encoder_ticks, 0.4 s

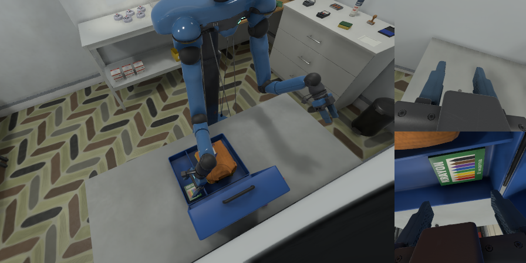R joints 20 28 84 -29 -100 -118, 561 -500 874, 0 -51 -86, 100 0 0, 94. L joints 10 19 118 4 -82 -3, 651 299 1029, 82 8 -57, 10 -100 0, 46. Torso joints 619. Base. Camera 862 -534 1823, -52 20 -83, 46 88 -8
2270,2366,3008,1715,913,709,94,2159,2259,3394,2088,1116,2015,46,619,0,0,2048

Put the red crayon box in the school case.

2204,2312,3214,1677,841,567,94,2159,2259,3394,2089,1116,2015,46,619,0,0,2048
